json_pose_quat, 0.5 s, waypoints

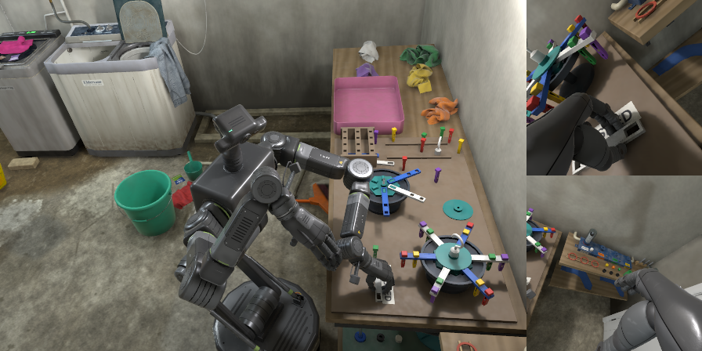R 433 -261 500, 0 0 -100, 100 0 0, 96, tips 15 -12 123, 21 106 124, 4 106 125, -13 107 122, -28 104 102. L 525 13 27, 0 0 -100, -93 -37 0, 17, tips 15 -30 124, 24 -62 125, 6 -62 125, -10 -40 65, -21 -39 59. Base. Camera 749 -856 1352, -44 61 -66, 86 50 -12
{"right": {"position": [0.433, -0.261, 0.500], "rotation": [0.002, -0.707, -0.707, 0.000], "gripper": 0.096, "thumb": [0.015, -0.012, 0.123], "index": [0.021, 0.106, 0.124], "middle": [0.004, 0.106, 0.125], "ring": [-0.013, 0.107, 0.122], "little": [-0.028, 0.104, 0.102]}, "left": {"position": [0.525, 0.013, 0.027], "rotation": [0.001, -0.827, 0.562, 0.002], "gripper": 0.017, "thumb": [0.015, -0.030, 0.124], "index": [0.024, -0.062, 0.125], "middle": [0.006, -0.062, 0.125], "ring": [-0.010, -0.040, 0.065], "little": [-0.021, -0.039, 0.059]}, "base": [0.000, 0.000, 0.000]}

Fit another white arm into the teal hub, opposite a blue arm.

{"left": {"position": [0.525, 0.014, 0.092], "gripper": 0.001, "thumb": [0.017, -0.051, 0.117], "index": [0.022, -0.053, 0.122], "middle": [0.005, -0.050, 0.120], "ring": [-0.010, -0.040, 0.059], "little": [-0.020, -0.040, 0.054]}}
